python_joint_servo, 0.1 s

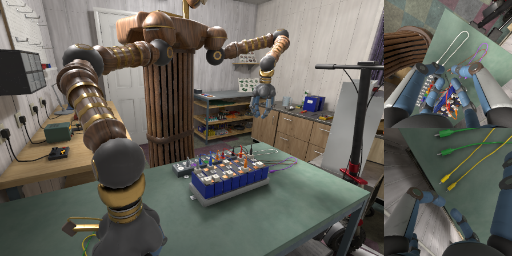R joints 75 85 -112 66 95 -68 -98, 606 -767 91, 0 0 -100, 3 100 0, 24, tips 0 -22 163, 146 0 157, 0 22 163, -146 0 157. L joints 49 107 -107 135 90 -66 -44, 479 164 249, 0 -1 -100, 61 79 -1, 30, tips 0 25 179, 25 0 179, 0 -25 178, -25 0 179. Torso joints 441. Base. Camera 876 -892 529, -62 71 -33, 75 66 1
right.servo_j([1.313, 1.490, -1.955, 1.146, 1.656, -1.187, -1.711])
right.gripper.move(0.024)
right.move_thumb(0.000, -0.022, 0.163)
right.move_index(0.146, 0.000, 0.157)
right.move_middle(0.000, 0.022, 0.163)
right.move_ring(-0.146, 0.000, 0.157)
left.servo_j([0.854, 1.864, -1.859, 2.364, 1.578, -1.153, -0.763])
left.gripper.move(0.030)
left.move_thumb(0.000, 0.025, 0.179)
left.move_index(0.025, 0.000, 0.179)
left.move_middle(0.000, -0.025, 0.178)
left.move_ring(-0.025, 0.000, 0.179)
torso.move(0.441)
base.move(0.000, 0.000, 0.000)

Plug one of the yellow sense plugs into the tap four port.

right.servo_j([1.308, 1.440, -1.953, 1.052, 1.646, -1.175, -1.754])
right.gripper.move(0.025)
right.move_middle(0.000, 0.021, 0.162)
right.move_ring(-0.145, 0.000, 0.158)
left.servo_j([0.809, 1.838, -1.847, 2.368, 1.555, -1.143, -0.623])
left.move_thumb(0.000, 0.024, 0.179)
left.move_middle(0.000, -0.025, 0.179)
